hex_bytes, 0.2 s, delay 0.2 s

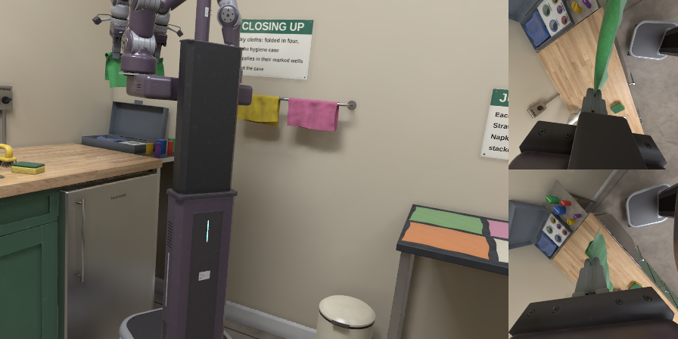R -442 -107 1844, -16 95 27, 47 31 -82, 2. L -586 -105 1764, -15 95 27, 47 31 -83, 2. Base. Camera 1270, 2 18 98, 100 -9 0

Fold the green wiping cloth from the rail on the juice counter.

7696DC9868547BF756F4D76E74D95B8587BD751F55800800800
